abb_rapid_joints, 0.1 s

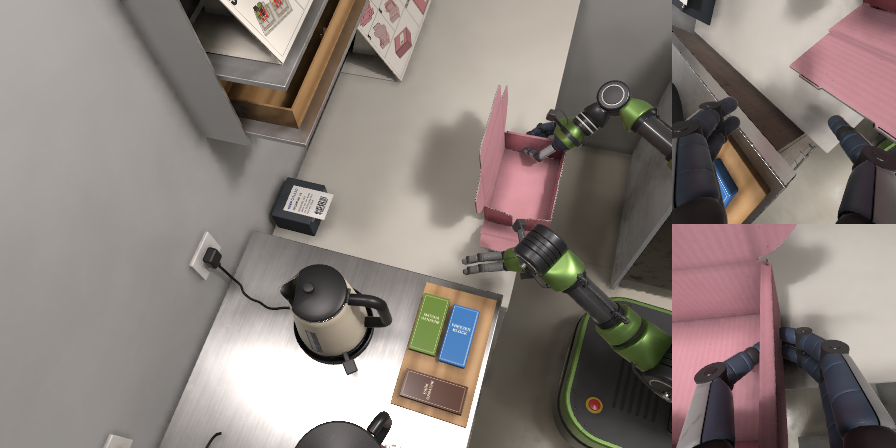R joints 32 -5 99 59 -87 37, 539 -328 28, 74 4 -67, 5 -100 0, 3, tips 0 -18 142, 12 2 145, -12 2 144. L joints -18 4 114 15 -111 47, 535 73 109, 62 3 -79, -69 -45 -56, 100, tips 0 59 145, 12 -58 146, -12 -57 147. Torso joints 624. Base. Camera 471 605 1386, 30 -36 -88, -91 -38 -16
T_ROB_R: MoveAbsJ [32.2,-5.0,99.3,58.8,-86.6,36.8], vmax, fine, tool0;
T_ROB_R: g_MoveTo 3.4;
T_ROB_R: Set_thumb [0.0,-18.5,142.0];
T_ROB_R: Set_index [11.5,1.9,144.8];
T_ROB_R: Set_middle [-11.5,2.0,144.4];
T_ROB_L: MoveAbsJ [-18.5,4.2,114.1,15.3,-110.8,47.0], vmax, fine, tool0;
T_ROB_L: g_MoveTo 99.6;
T_ROB_L: Set_thumb [0.0,59.2,145.4];
T_ROB_L: Set_index [11.5,-57.8,146.4];
T_ROB_L: Set_middle [-11.5,-57.4,146.8];
Set_torso [624.4];
Set_base [0.0,0.0,0.0];

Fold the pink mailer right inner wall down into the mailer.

T_ROB_R: MoveAbsJ [32.2,-5.2,98.8,59.1,-85.9,35.8], vmax, fine, tool0;
T_ROB_R: g_MoveTo 0.6;
T_ROB_R: Set_thumb [0.0,-1.7,135.0];
T_ROB_R: Set_index [11.5,-15.5,135.0];
T_ROB_R: Set_middle [-11.5,-14.2,135.3];
T_ROB_L: MoveAbsJ [-18.9,6.0,110.8,15.4,-108.8,47.8], vmax, fine, tool0;
T_ROB_L: g_MoveTo 100.0;
T_ROB_L: Set_thumb [0.0,59.6,145.2];
T_ROB_L: Set_index [11.5,-58.0,146.7];
T_ROB_L: Set_middle [-11.5,-57.7,146.7];
Set_base [0.1,0.0,0.0];
